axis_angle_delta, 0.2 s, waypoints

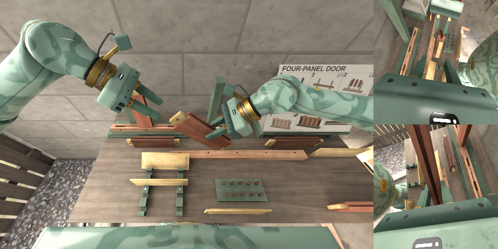R 387 -75 255, 0 68 -74, 100 0 -1, 24. L 394 81 359, 1 -70 -71, -100 0 -1, 44. Base. Head 0 51. Camera 145 0 600, 62 0 -78, 0 -100 0

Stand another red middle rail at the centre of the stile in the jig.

right position: 0.5 2.3 0.6; rotation: 1.00 -0.03 -0.01 2.1; gripper: 0.0
left position: 0.0 0.0 0.0; rotation: -0.95 -0.23 -0.24 0.1
base: 0.0 0.0 0.0
head: -0.2 -0.1
